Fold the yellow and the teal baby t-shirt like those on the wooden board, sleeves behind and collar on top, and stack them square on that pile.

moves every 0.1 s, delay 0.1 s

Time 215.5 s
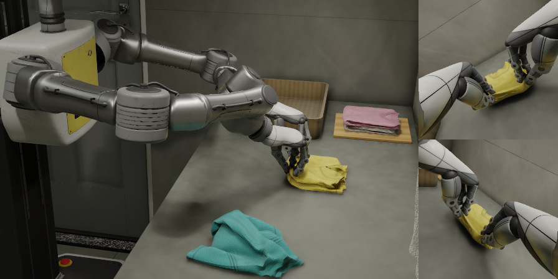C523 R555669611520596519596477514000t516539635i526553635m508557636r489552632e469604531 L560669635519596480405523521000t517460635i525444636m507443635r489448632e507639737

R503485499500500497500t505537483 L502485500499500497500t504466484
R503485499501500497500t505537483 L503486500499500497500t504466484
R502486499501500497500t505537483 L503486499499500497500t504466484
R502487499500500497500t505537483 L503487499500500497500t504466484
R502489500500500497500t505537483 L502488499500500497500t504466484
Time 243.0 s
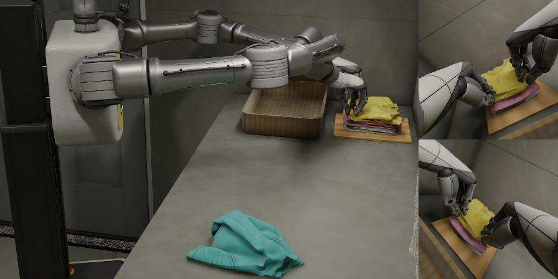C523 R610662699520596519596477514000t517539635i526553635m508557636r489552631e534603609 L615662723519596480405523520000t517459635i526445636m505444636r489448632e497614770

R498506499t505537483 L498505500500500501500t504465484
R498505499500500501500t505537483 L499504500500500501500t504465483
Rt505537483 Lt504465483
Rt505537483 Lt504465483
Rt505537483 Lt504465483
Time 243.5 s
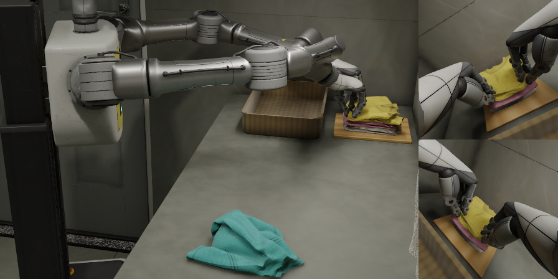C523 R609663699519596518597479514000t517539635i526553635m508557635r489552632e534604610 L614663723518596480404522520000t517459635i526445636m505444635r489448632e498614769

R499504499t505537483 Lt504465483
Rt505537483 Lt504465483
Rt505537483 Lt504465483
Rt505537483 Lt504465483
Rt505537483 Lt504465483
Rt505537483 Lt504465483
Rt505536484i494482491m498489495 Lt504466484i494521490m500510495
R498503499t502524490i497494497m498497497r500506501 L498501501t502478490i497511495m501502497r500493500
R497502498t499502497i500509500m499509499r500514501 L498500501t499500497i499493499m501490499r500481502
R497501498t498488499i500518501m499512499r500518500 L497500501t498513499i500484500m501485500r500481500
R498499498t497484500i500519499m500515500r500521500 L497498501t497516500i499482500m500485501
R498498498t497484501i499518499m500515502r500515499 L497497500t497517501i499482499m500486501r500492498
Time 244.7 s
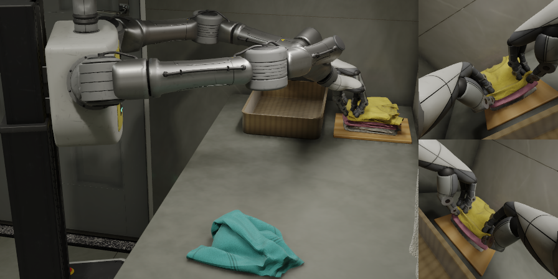C523 R609664699518597518597479514021t515532634i526569636m507568634r489570632e534604609 L613663724517596480404521520022t516468634i526431636m507430635r489430632e497614770

R497498498t499494500i498511498m500512501 L497497499t499506500i499493499m500490500
R496499498t500499500i499502500m499508501r500501500 L497498499t500501500i500499499m500493500
R496499499t500502500i500497501m499504500r500498500 L496499499t500498500i500503500m500498500
R496499499m500501500 L496499499m500503500
R496499499m500498500 L496499499m500504500
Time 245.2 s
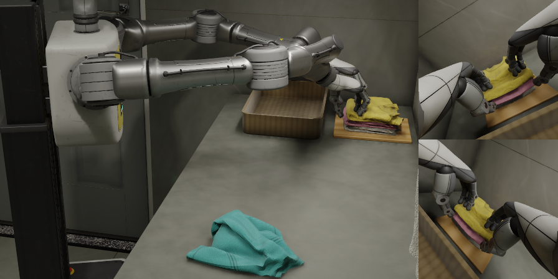C523 R607663698518597518597479514036t515526634i524576635m506581635r489576631e534603608 L612663724517596480404521520035t515474634i525425635m507421635r489425631e496614771

R496499498m500495500 L496499498m500504500
R496499498m500495500 L495499498
R497499499
Rm501497500
hold
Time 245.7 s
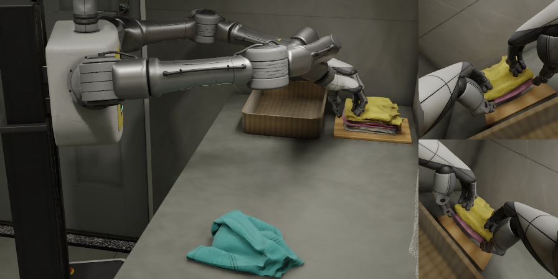C523 R606663698518597518597479514032t515527634i525575636m507575635r489575631e534603608 L611663724517596480404521520032t515473634i525426635m506425635r489425631e495614772

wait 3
L499499498
Rm499499500
hold
hold
L498498499
R498496498 L498496499
R497493498500500499500 L498493499
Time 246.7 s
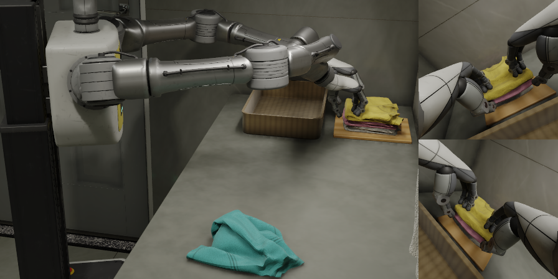C523 R606663698518597518597479514032t515527634i525575636m506574636r489575631e534602607 L611663724517596480404521520032t515473634i525426635m506425635r489425631e495614772

R497490498m500500499 L497490500500500499500
R496487498500500498500 L496487501500500498500
R496484498501500498500m500501500 L497484501500500498500
R496482497501500498500 L497482500500500497500
R497481496500500497500 L498482498499500497500
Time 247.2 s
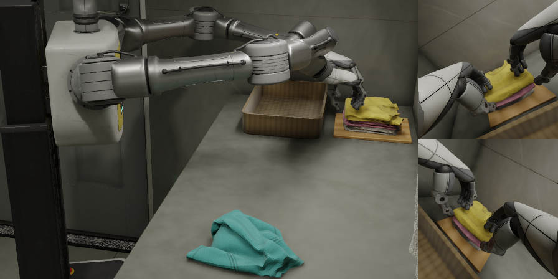C523 R605657698521596519596476514032t515527634i525575636m506574635r489575631e534599606 L610657725520596480405524520032t515473634i525426635m506425635r489425631e494612774

R498481496500500497500 L498482497499500497500
R498482496501500497500 L498481497499500497500
R498482495501500497500 L498481497500500497500
R499482495500500497500 L498481496500500497500e500493500
R499482496500500497500 L499482495499500497500e501494499
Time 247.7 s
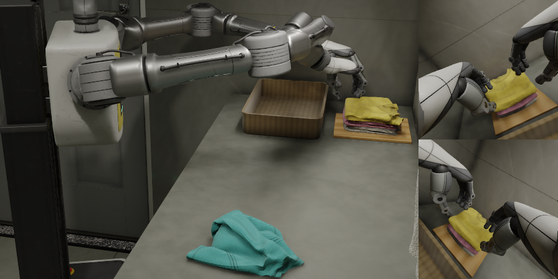C523 R605647696527594519595470513032t515527634i525575636m506575635r489575631e534592602 L610646723526594479407530520032t515473634i525426635m506425635r489425631e492608776

R499483496500500497500e500499496 L499484495499500497500e500497498
R499485496501500497500e500499496 L499486495500500497500e501498498
R499490496501500498500 L499489495500500498500
R499492497 L499491496
R499495498500500499500 L499495498500500499500
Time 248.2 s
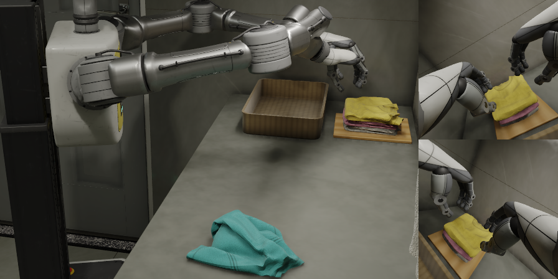C523 R605640694531593520593466513032t515527634i525575636m506575635r489575631e533589599 L610640721529593478408534519032t515473634i525426635m506425635r489425631e492606776

hold
hold
hold
R502499498 L502499498
R505499496501499499500 L506499498499499499500
R509500494501499498500 L511499498499498498500
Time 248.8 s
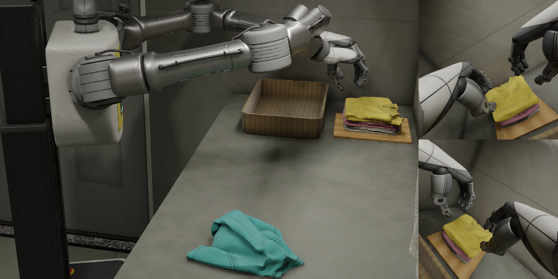C523 R606640694531593520593466513032t515527634i525575636m506575635r489575631e533590599 L611640721530593478408535519032t515473634i525426635m506425635r489425631e492607776

R513500492501499498500 L515500498500498497500
R515500491502498497500 L518500498500498497500
R516500491502498497500 L519500500500498497500
R516500490502498497500 L519499501500497496500
R515500491502497496500 L519500501500497496500
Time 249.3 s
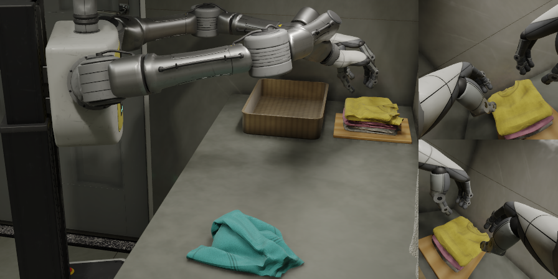C523 R614640691535591523591461515032t515527634i525575636m506575635r489575631e534592596 L621640721535591478409539515032t515473634i525426635m506425635r489425631e498610769

R514501491502497496500 L518501502500497496500
R513501491502498497500 L516501502500497496500
R513501491502498497500 L515501503499497496500
R512501491502498496500 L514501505499497496500
R511502490503497496500 L513502505500497496500
